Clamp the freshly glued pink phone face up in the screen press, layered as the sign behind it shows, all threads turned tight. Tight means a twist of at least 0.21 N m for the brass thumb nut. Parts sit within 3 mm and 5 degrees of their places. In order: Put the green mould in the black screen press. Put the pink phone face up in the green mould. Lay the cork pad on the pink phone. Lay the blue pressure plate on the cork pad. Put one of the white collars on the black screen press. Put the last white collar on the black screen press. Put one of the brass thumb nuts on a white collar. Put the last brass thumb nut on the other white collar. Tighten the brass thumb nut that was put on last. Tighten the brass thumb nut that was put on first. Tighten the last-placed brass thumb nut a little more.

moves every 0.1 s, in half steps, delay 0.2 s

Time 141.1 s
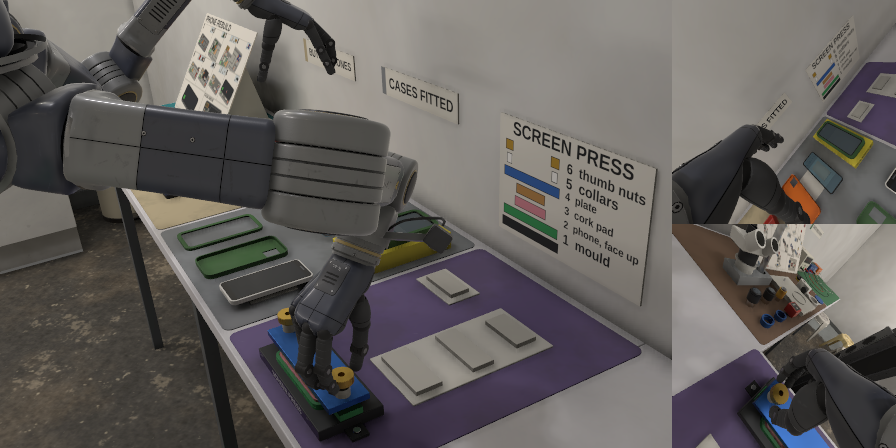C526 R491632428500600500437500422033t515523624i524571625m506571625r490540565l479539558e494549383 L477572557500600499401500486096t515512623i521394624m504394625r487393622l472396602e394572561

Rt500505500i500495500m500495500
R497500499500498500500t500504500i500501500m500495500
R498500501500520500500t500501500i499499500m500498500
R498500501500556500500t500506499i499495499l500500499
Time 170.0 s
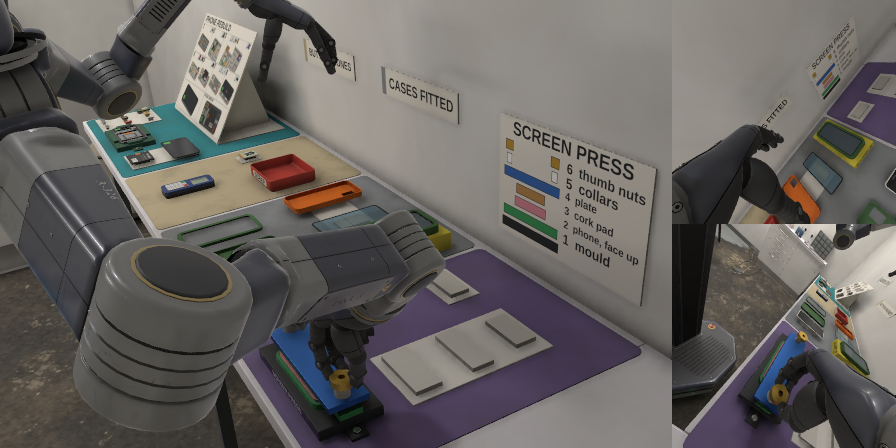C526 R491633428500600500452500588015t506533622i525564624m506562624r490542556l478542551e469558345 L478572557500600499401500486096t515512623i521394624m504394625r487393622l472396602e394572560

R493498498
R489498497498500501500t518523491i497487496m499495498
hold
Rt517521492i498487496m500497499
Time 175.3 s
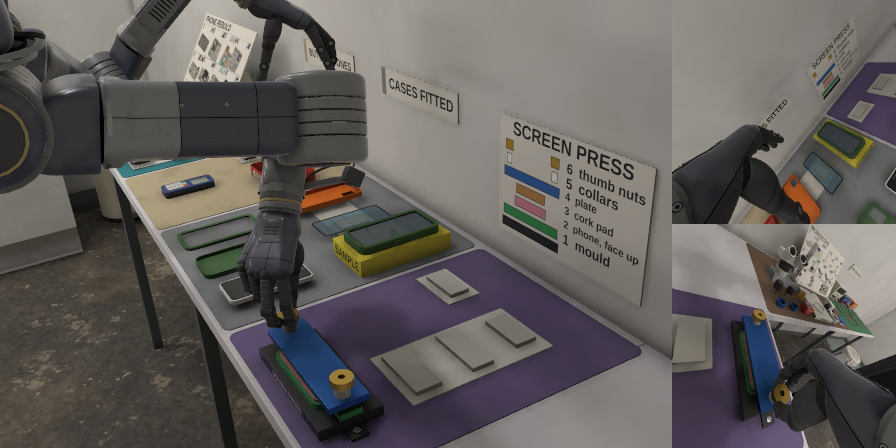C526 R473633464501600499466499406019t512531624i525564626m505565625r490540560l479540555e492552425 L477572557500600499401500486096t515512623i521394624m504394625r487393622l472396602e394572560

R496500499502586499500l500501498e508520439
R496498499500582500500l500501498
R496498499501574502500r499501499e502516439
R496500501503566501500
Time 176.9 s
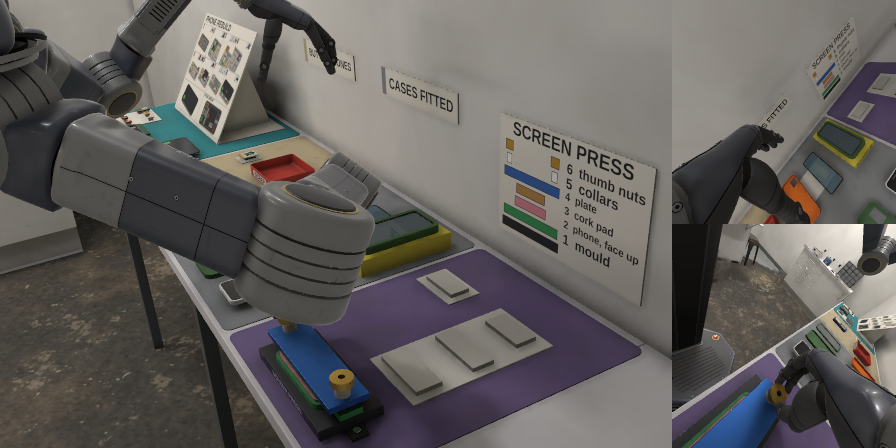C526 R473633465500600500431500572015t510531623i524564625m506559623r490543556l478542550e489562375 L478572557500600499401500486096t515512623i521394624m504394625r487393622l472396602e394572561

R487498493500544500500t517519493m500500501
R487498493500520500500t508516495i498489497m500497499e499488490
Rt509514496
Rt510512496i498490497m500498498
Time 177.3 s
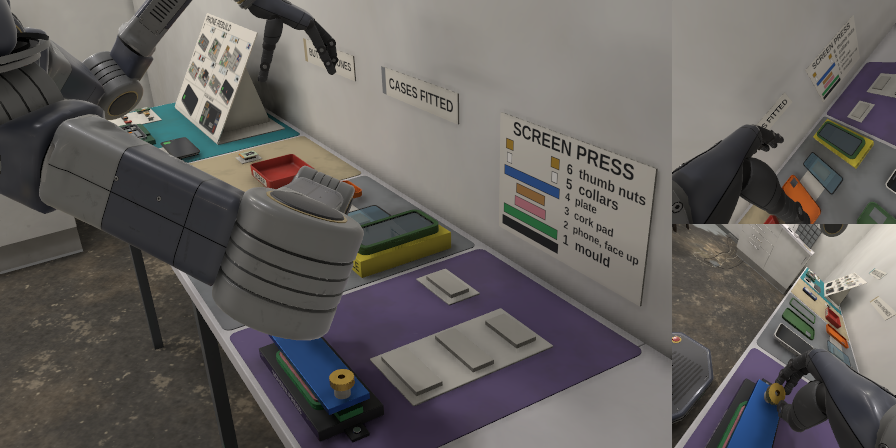C526 R474633465500600501461499592012t507534622i524564625m506559623r490543556l478542550e486560368 L478572557500600499401500486096t515512623i521394624m504394625r487393622l472396602e394572561

Rt510510497i498491497m500499499
R489498493500500500500t510508498i499493498m500501500r500500501l500500501
R489498493498502501500t510500500i499499499m500506501r500499502l501498504
R490498495497500499500t510491502i500506500m500511502r500499505l501497507
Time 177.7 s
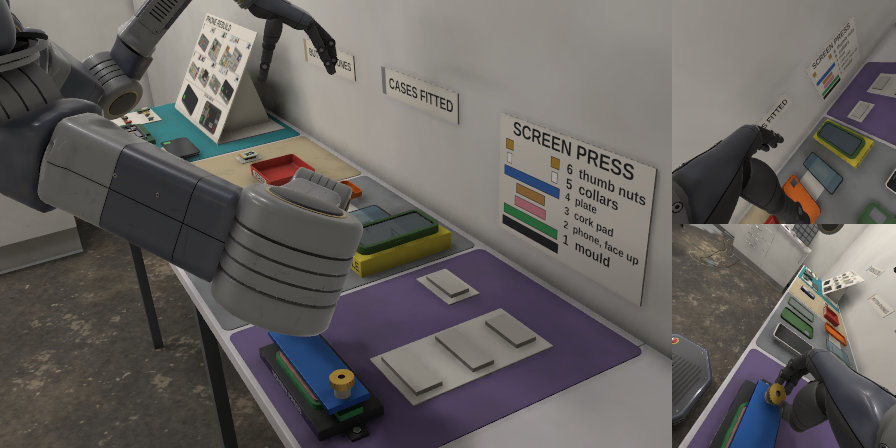C526 R474633465500600501462499592012t506534622i524563625m506559623r490543556l478542551e486559367 L478572557500600499401500486096t515512623i521394624m504394625r487393622l472396602e393572560

Rt509488502i500508500m500512502r500498505l501498507
R492500494499478498500t509490502i500508500
R497500497499444498500t505493501i500504500r500500502
R500500500498416501500t501498500r500500502l500500501
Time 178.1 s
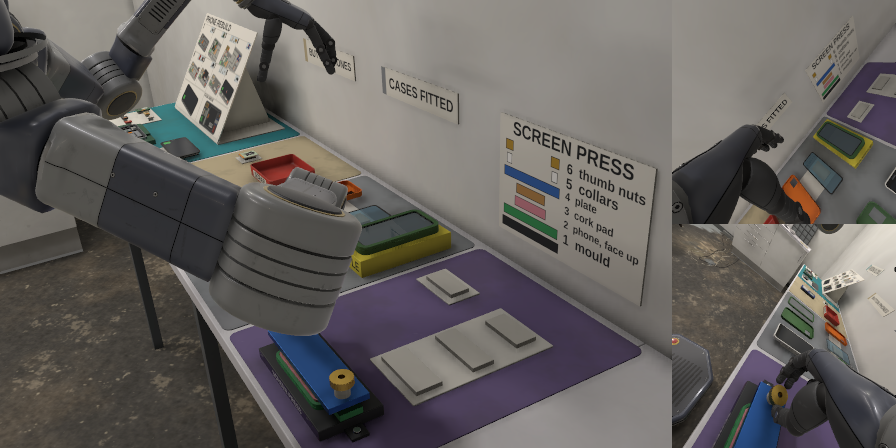C526 R472633464500600500460500592032t514524624i524570625m506571625r490541561l479539558e486559367 L477572557501600499401500486096t515512623i521394624m504394625r487393622l472396602e394572560

R501500502498402501500t499501500r500500502e529510581
R498500501500396500500r500500502
R497500499500394500500r500500502e527492605
R497498499500398500500
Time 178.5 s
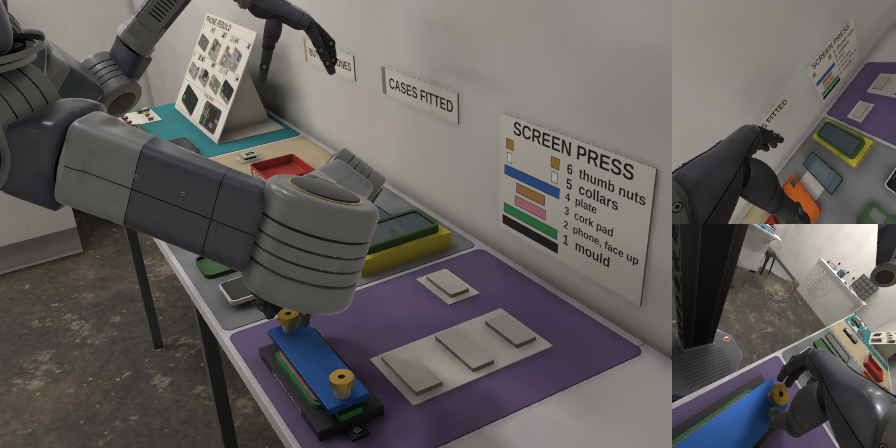C526 R473633464500600500413500549037t516521624i524573625m506573625r490541564l478539559e490562378 L478572557500600499401500486096t515512623i521394624m504394625r487393622l472396602e394572560

R497498499500406500500r500499501e511484597
R497500499500432500500r500499501
R499500498500470500500
hold
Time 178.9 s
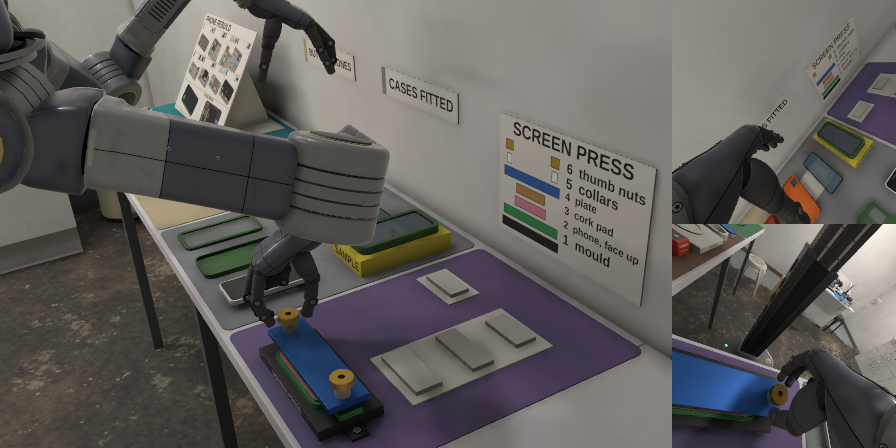C526 R472633464500600500402500478037t515521624i524573625m506573625r490541566l478539559e494560400 L477572557501600499401500486096t515512623i521394624m504394625r487393622l472396602e394572560

hold
Rt500509500i500492500m500492500
Rt500503500i500499500m500499500
Rt501512497i499495499m500494498r500500498l501500499
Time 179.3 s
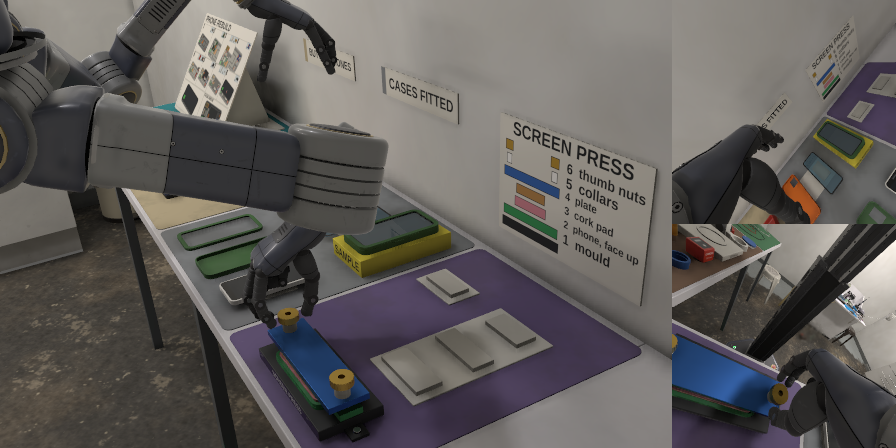C526 R472633464499600500404499471036t515522624i524572625m506572625r490540566l478539559e494559404 L477572557500600499401500486096t515512623i521394624m504394625r487393622l472396602e393572560

Rt499500500i500495500m500495500r499500500l501500500
Rt500498500i500496500m500496500r500500501
R497498497t500499500i500501500m500501500r500500501l500500501
Rt501512497i499497499m500498499r500500499l500500499
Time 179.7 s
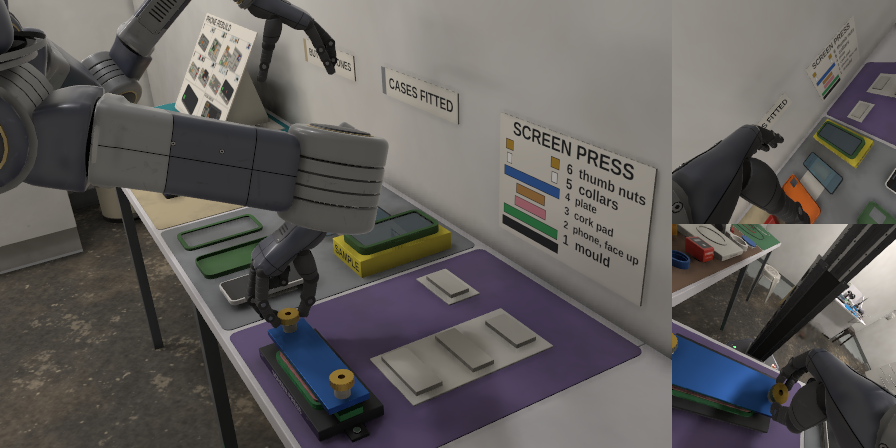C526 R472633464499600500404499471024t515527624i524567625m506565625r490540566l479539559e494559404 L477572557500600499401500486096t515512623i521394624m504394625r487393622l472396602e393572560

Rt502522494i499491498m500492497r500500497l500500497
Rt502528490i498488496m500489495
Rt502525491i498488496r500500497l501501497
R497498497500512500500t502526491i498487496m499488496r500500497
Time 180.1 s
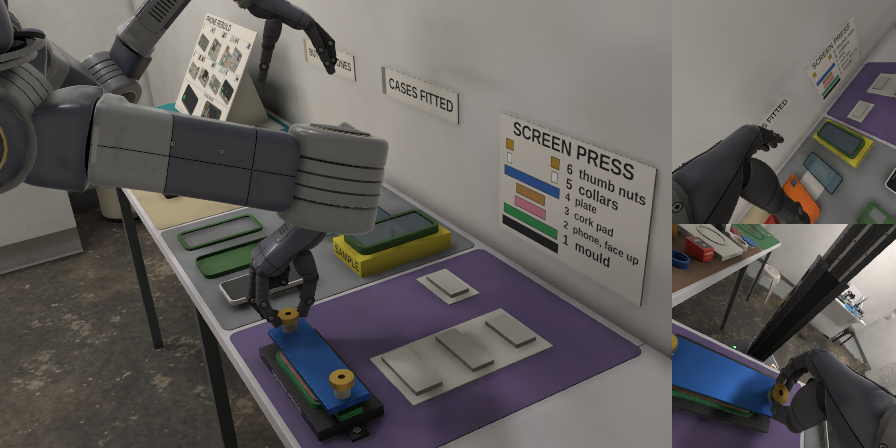C526 R473633464500600500404500472021t515529624i524566625m506565624r490540564l479539557e494559404 L477572557500600499401500486096t515512623i521394624m504394625r487393622l472396602e393572560

R497498499500532500500m499488496r500500497l501501498e500502473
R497498499500546500500t503526490r500500497l500500498
R497498499502550499500l500500498
R498498501502552499500t507526490r500501497l500500498e493510452
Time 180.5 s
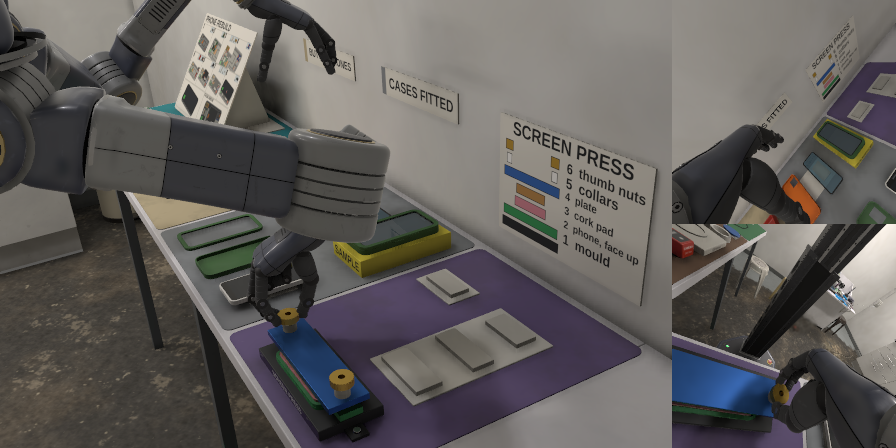C526 R473633464500600500401500487020t513529624i524564625m506565625r490540561l479540555e494559401 L477572557500600499401500486096t515512623i521394624m504394625r487393622l472396602e394572560

R496498501500552500500
R497498503500552500500
R499498503500552500500t513525491m500488495r500501499l500501499e489502451
R497498499500552500500
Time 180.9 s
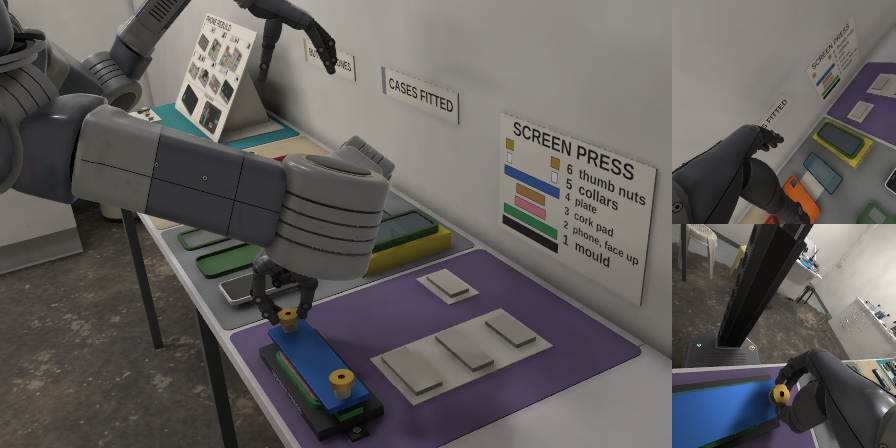C526 R473633464500600500403500526018t509531623i524564625m506563624r490541558l479540552e493561389 L478572557500600499401500486096t515512623i521394624m504394625r487393622l472396602e394572560

R497498497502552499500
R496498495502540499500t515525491i497488496r499501499l500501499
R496498495500518500500
Rt518525491i497487496m499492497r500501499
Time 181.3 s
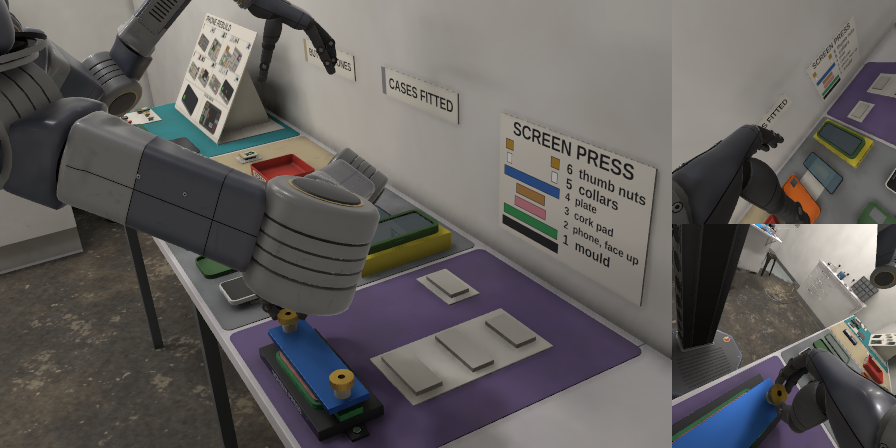C526 R473633465500600500420499560015t508532623i524564625m506561624r490542557l478541551e490563379 L477572557500600499401500486096t515512623i521394624m504394625r487393622l472396602e394572560

R494498494
Rt516522491i498486495m499498499
Rt508511497i499492498m500500499
Rt499500500i500499500m501501500
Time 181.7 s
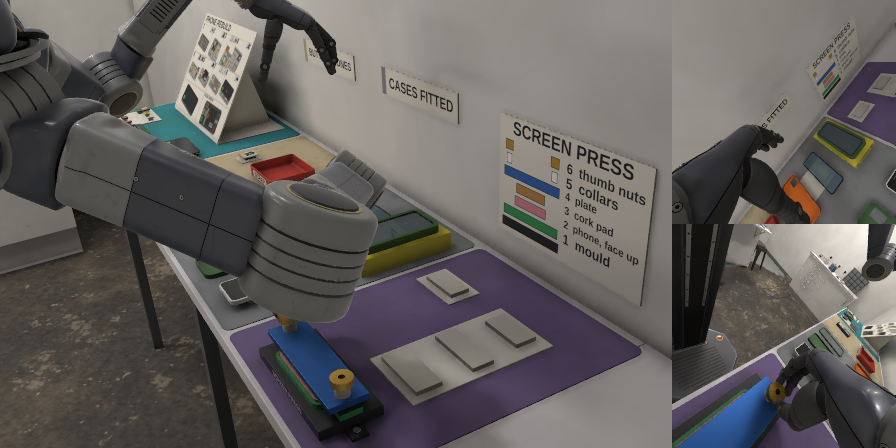C526 R473633465500600501423499563012t510533623i523565625m506556622r490543556l478542551e489563377 L478572558500600499401500486096t515512623i521394624m504394625r487393622l472396602e393572561

Rt500498500i500501500m501502500
Rt501498500i500503500m500503501
Rt502497500i500504500m500504501
Rt504492500i500508500m500510501r500499502l500499501
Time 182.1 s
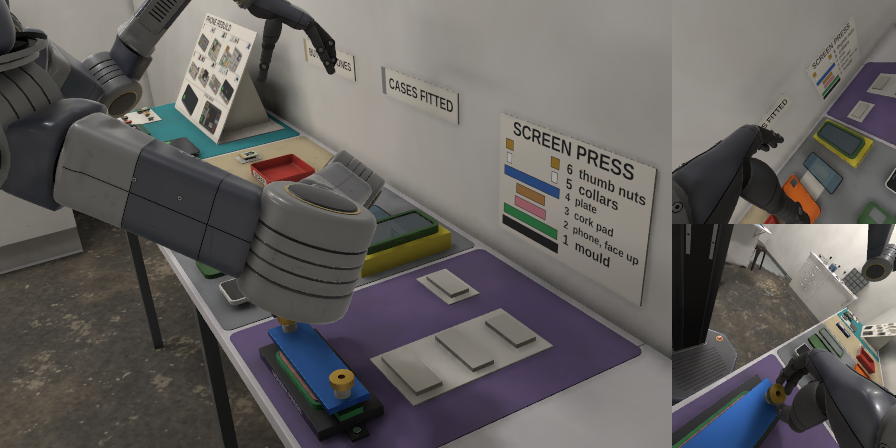C526 R473633465499600501423499563017t507530623i523566625m506559622r490543556l478542551e489563376 L477572557500600499401500486096t515512623i521394624m504394625r487393622l472396602e393572560

Rt507488501i500508500m501516502r500497503l501497503
R499500496499500498500t508488501i500505500m500515502r500498506l500499504
R499500498t504495501m500507501r500499504l500499503
Rt501500500m500501500r500500503l500499505e503494503
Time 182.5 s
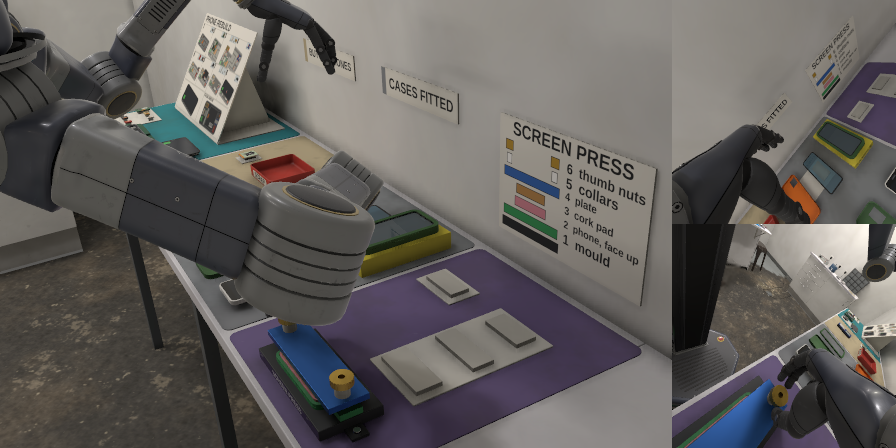C526 R472633464499600500423499563039t513520624i523575625m506572624r490540558l478540553e489563376 L477572557500600499401500486096t515512623i521394624m504394625r487393622l472396602e394572560

R499492498t499495500i500508500m500506500r500500502
R499478498t500493500i500509500m500508500r500500502l501500504
R497460497r500500502
R492444496t500492500i500508500m500508500r500500502e506470494
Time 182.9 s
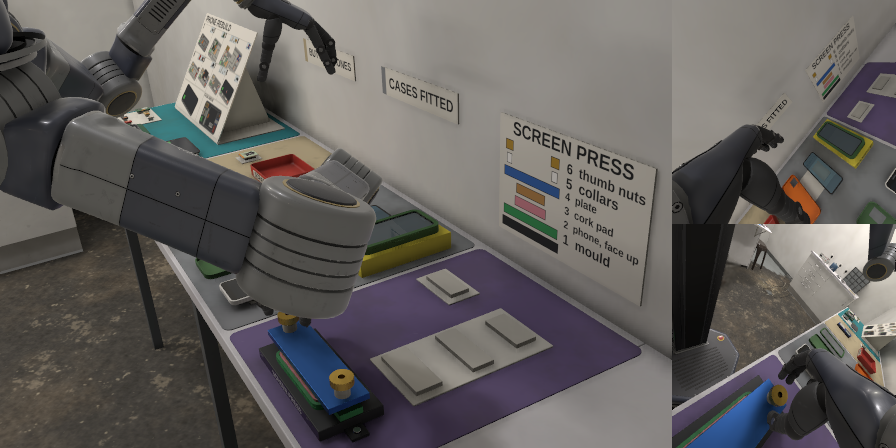C526 R472632464500600500423500563051t515514624i523580625m506580625r490540563l478539558e489561376 L477572557500600499401500486096t515512623i521394624m504394625r487393622l472396602e394572560

R485430492r500500502e507458489
R472422486e503458482
R463418482e499458477
R457418478e497456476
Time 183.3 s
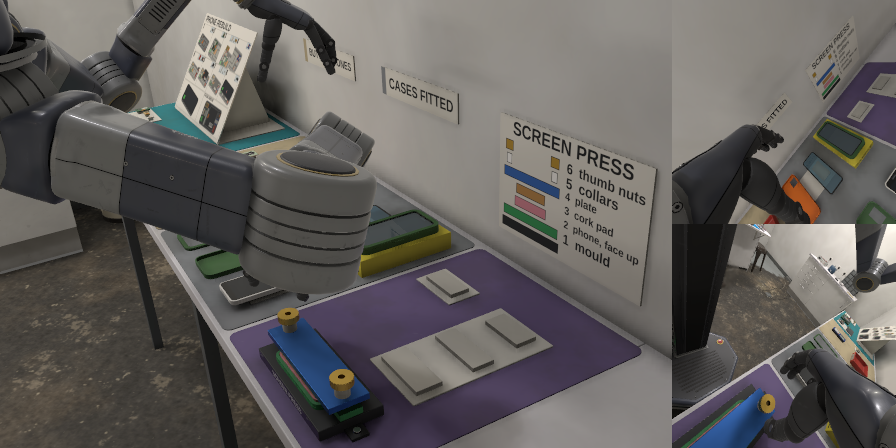C526 R470618463500600500423500563068t515506624i523589625m506589625r490540565l479539560e490555374 L477572557500600499401500486096t515512623i521394624m504394625r487393622l472396602e394572560

R462432480e496464480
R475456487
R485476492
hold
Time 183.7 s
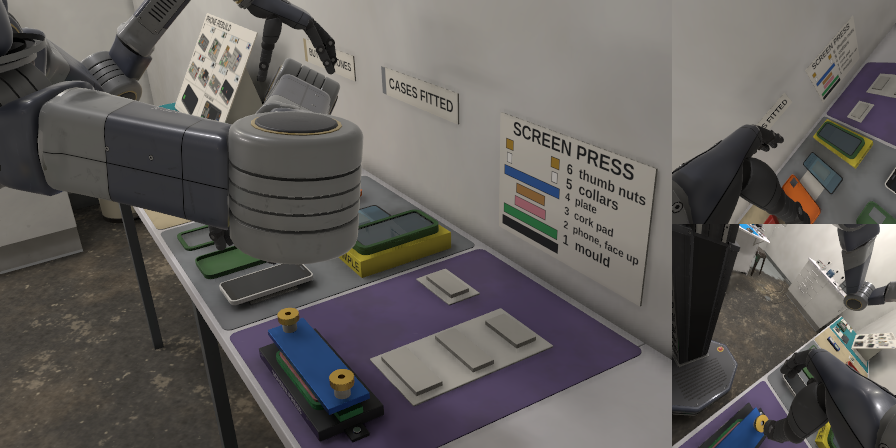C526 R462602459500600500423500563070t515505624i523589625m506589625r490540566l479539560e489545369 L477572557501600499401500486096t515512623i521394624m504394625r487393622l472396602e394572561

hold
hold
hold
hold
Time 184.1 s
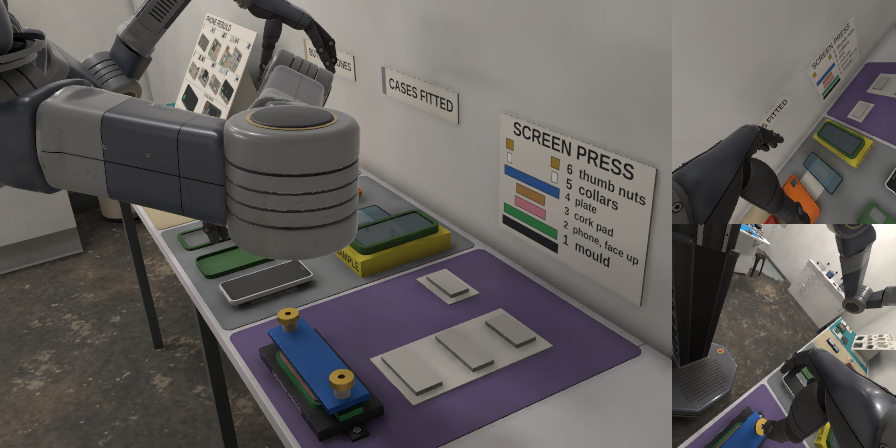C526 R461601458500600500423500563070t515505624i523589625m506589625r490540566l479539560e489544368 L478572557500600499401500486096t515512623i521394624m504394625r487393622l472396602e394572560

hold
hold
hold
hold
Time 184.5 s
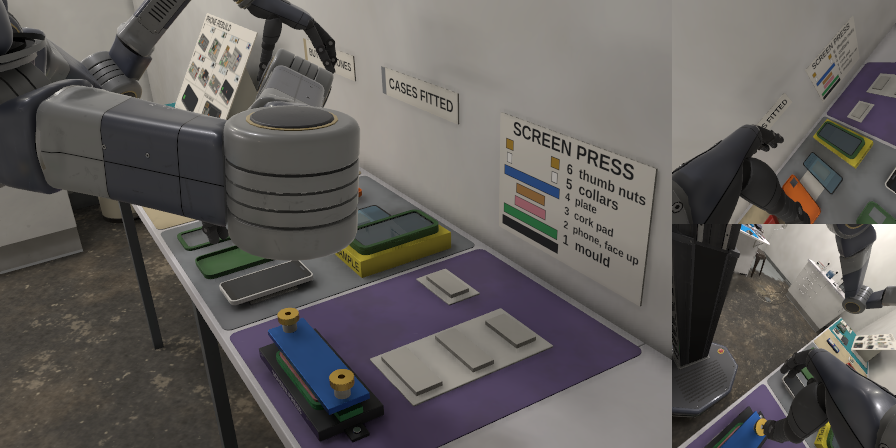C526 R461601458500600500423500563070t515505624i523589625m506589625r490540566l479539560e489544368 L477572557500600499401500486096t515512623i521394624m504394625r487393622l472396602e394572560

hold
hold
hold
hold
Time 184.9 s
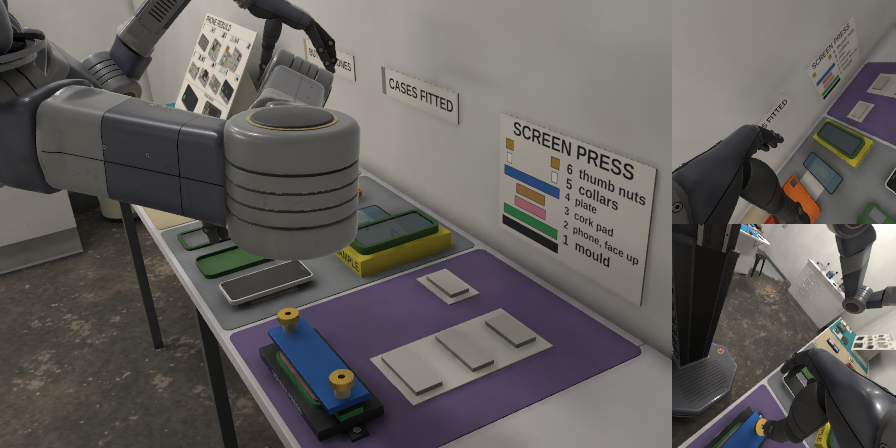C526 R461601458500600500423500563070t515505624i523589625m506589625r490540566l479539560e489544368 L477572557500600499401500486096t515512623i521394624m504394625r487393622l472396602e394572560

done
